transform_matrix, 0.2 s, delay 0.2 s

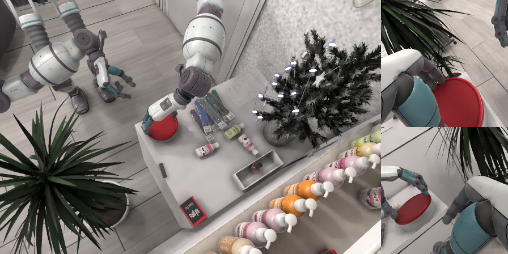R 517 147 55, 61 61 -51, 71 -71 0, 21, tips 21 29 153, 22 87 155, 9 54 93. L 711 191 66, 1 -1 -100, 1 100 -1, 99, tips 21 1 153, 30 -118 154, 5 -119 155. Camera 1056 7 932, -28 29 -91, 52 85 11
right matrix: 0.356 0.709 0.609 0.517 0.360 -0.705 0.611 0.147 0.862 0.001 -0.506 0.055; gripper: 0.021; thumb: 0.021 0.029 0.153; index: 0.022 0.087 0.155; middle: 0.009 0.054 0.093
left matrix: -1.000 0.006 0.012 0.711 0.006 1.000 -0.013 0.191 -0.012 -0.013 -1.000 0.066; gripper: 0.099; thumb: 0.021 0.001 0.153; index: 0.030 -0.118 0.154; middle: 0.005 -0.119 0.155

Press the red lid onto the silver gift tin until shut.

right matrix: 0.357 0.709 0.608 0.518 0.360 -0.705 0.611 0.147 0.862 0.000 -0.507 0.054
left matrix: -0.996 0.008 0.084 0.704 0.006 1.000 -0.017 0.196 -0.084 -0.017 -0.996 0.109; gripper: 0.103; thumb: 0.022 0.003 0.153; index: 0.030 -0.119 0.154; middle: 0.005 -0.121 0.155
